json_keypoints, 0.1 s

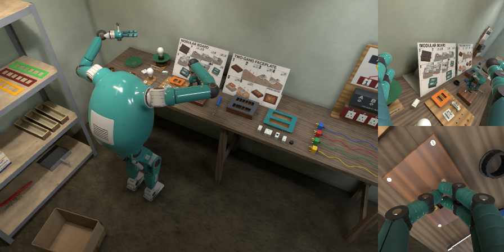R 490 -239 896, 6 -5 -100, 86 -51 8, 0, tips 0 -6 145, 12 5 146, -12 6 147. L 500 281 1193, 64 -76 -7, -70 -62 35, 126, tips 0 75 145, 12 -74 147, -12 -74 147. Base. Camera -862 -991 2171, 58 35 -73, 51 -86 0
{"right": {"points": [483.3, -232.0, 1016.0, 481.6, -233.5, 895.6, 498.7, -243.7, 897.1], "thumb": [0.0, -6.3, 145.2], "index": [11.5, 4.5, 146.1], "middle": [-11.5, 6.3, 146.7]}, "left": {"points": [423.2, 372.1, 1201.6, 449.4, 235.2, 1219.0, 551.5, 326.2, 1167.7], "thumb": [0.0, 75.1, 145.4], "index": [11.5, -74.1, 146.5], "middle": [-11.5, -74.1, 146.5]}, "base": [0.0, 0.0, 0.000]}

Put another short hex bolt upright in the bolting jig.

{"right": {"points": [494.7, -259.4, 1006.5, 493.8, -261.3, 886.1, 511.2, -271.0, 887.8], "thumb": [0.0, -4.9, 144.5], "index": [11.5, 3.9, 145.7], "middle": [-11.5, 4.6, 145.8]}, "left": {"points": [423.2, 372.4, 1201.5, 449.4, 235.4, 1218.9, 551.6, 326.5, 1167.6]}, "base": [0.1, 0.0, 0.000]}
